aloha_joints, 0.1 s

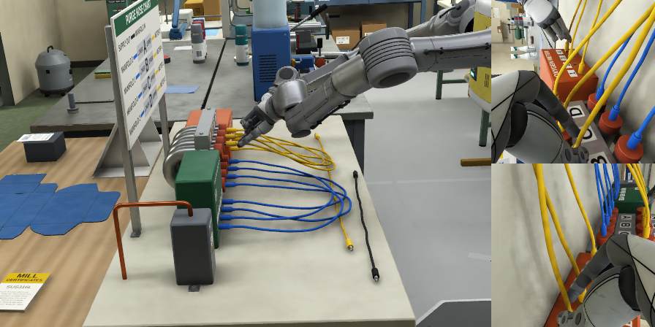R joints 44 57 -59 64 -46 29 45, 777 -334 49, 74 -4 -67, 1 100 -4, 4, tips 16 35 134, 17 64 136, 7 47 80, -11 43 71. L joints 88 43 -111 86 -4 -10 46, 781 25 149, 75 2 -66, 1 100 4, 5, tips 16 -36 134, 17 -66 135, 7 -47 80, -11 -44 71. Torso joints 766. Base. Camera 703 1627 724, 4 -93 -37, -100 -2 -5
[1.537, 0.752, -1.932, 1.505, -0.061, -0.167, 0.797, 0.05, 0.016, -0.036, 0.134, 0.017, -0.066, 0.135, 0.007, -0.047, 0.080, -0.011, -0.044, 0.071, 0.776, 0.999, -1.034, 1.125, -0.795, 0.514, 0.789, 0.04, 0.016, 0.035, 0.134, 0.017, 0.064, 0.136, 0.007, 0.047, 0.080, -0.011, 0.043, 0.071, 0.766, 0.000, 0.000, 0.000]

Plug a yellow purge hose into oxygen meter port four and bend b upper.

[1.538, 0.751, -1.932, 1.504, -0.060, -0.165, 0.797, 0.00, 0.017, -0.038, 0.134, 0.017, -0.062, 0.135, 0.007, -0.047, 0.081, -0.011, -0.044, 0.072, 0.778, 0.999, -1.033, 1.124, -0.794, 0.517, 0.788, 0.00, 0.016, 0.039, 0.134, 0.017, 0.058, 0.136, 0.007, 0.047, 0.080, -0.011, 0.043, 0.071, 0.766, 0.000, 0.000, 0.000]
